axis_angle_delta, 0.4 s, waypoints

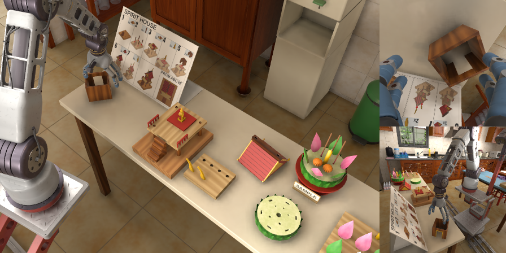R 797 142 921, 7 11 -99, -20 98 10, 118, tips 19 -67 147, 18 67 147, -18 68 147, -18 -68 147. Base. Camera -48 -718 1997, 56 30 -77, 48 -88 1

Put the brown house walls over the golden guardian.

position: 0.4 4.2 -1.4; rotation: -0.24 0.05 0.97 28.6; gripper: 11.8; thumb: 0.0 0.1 0.0; index: 0.0 -0.1 0.0; middle: 0.0 0.0 0.0; ring: 0.0 0.1 0.0
base: 0.0 0.0 0.0
